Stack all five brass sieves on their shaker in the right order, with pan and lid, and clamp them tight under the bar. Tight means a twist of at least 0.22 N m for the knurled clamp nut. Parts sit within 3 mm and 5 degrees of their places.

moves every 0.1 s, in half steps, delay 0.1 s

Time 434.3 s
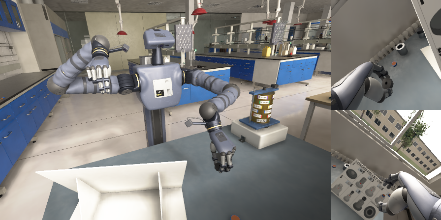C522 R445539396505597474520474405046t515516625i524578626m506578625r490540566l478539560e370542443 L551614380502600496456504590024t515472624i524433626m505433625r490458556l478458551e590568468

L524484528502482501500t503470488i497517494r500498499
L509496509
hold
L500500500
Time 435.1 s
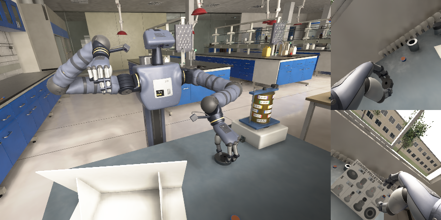C522 R449539395506596474523474406046t515516625i524578626m506578625r490540566l478539560e373542439 L559612386502600497446503584024t515472624i524433625m505433625r490457555l478458551e594567474

R507498499 L506500501 B500500557
L505500503 B500500560
B500500554
B500500540
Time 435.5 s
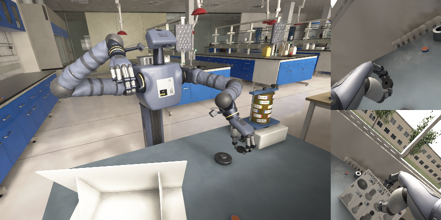C522 R473539391510597476538474411046t515516625i524578626m506578625r490540566l478539560e389542421 L582612401502600497433503574024t515472624i524433625m505433625r490457555l478458551e602567494

R494500501 B500500522
L495500496
R494500500 L496500496
hold
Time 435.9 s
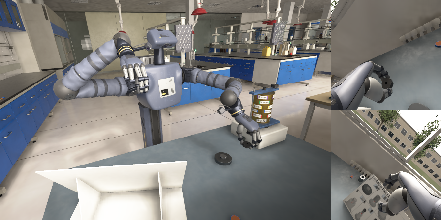C522 R477539391511597476542474413046t515516625i524578626m506578625r490540566l478539560e393542418 L587612405502600497430503572024t515472624i524433625m505433625r490457555l478458551e603568498

hold
hold
L511476523500490500500
L521450545500480500500
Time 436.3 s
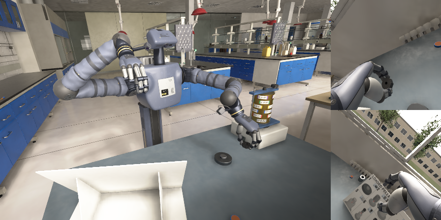C522 R477539391511597476542474413046t515516625i524578626m506578625r490540566l478539560e393542418 L587610407502600498428503570024t515472624i524433625m505433625r490457555l478458551e603567499

L531434562500472500500
L536430571500466500500
L539428577500460500500
L537428578501456501500e522456533
